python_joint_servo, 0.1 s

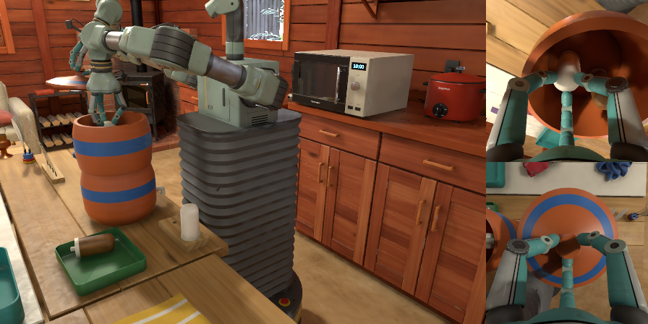R joints 116 57 -72 115 -133 128 -50, 475 -295 429, 54 2 -84, -39 -88 -27, 28, tips 0 -21 145, 20 13 146, -17 11 145. L joints 113 9 -95 86 -99 104 -166, 476 -39 299, 0 -8 -100, -87 49 -4, 29, tips 0 20 144, 20 -13 146, -21 -12 145. Torso joints 315. Base. Camera 794 1104 579, -55 -76 -35, -81 59 0
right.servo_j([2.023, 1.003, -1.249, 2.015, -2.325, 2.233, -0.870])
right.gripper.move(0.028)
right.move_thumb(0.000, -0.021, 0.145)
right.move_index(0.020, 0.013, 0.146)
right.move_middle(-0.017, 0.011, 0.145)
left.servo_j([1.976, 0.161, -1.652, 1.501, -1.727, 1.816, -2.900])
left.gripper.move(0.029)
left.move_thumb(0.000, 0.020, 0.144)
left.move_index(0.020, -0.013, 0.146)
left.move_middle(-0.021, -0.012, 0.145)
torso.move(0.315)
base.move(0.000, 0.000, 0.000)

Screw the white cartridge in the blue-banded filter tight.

right.servo_j([2.027, 1.001, -1.250, 2.012, -2.325, 2.235, -0.872])
right.gripper.move(0.013)
right.move_thumb(0.000, 0.002, 0.133)
right.move_index(-0.022, -0.007, 0.111)
right.move_middle(0.023, -0.008, 0.110)
left.servo_j([1.973, 0.160, -1.655, 1.502, -1.728, 1.814, -2.895])
left.gripper.move(0.015)
left.move_thumb(0.000, 0.019, 0.145)
left.move_index(0.014, -0.009, 0.144)
left.move_middle(-0.015, -0.010, 0.144)
